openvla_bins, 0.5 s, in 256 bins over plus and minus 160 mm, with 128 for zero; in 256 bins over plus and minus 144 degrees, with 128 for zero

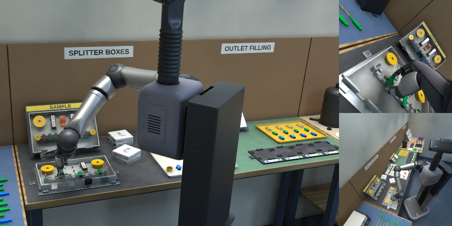R -400 218 1643, -7 93 36, -40 -36 84, 16, tips 13 20 105, 12 59 105, 5 38 53, -8 36 47. Base. Camera 857, 6 -93 -36

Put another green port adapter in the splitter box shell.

127 130 129 128 128 128 4 128 128 128 128 128 128 128 128 128 128 128 128 128 128 128
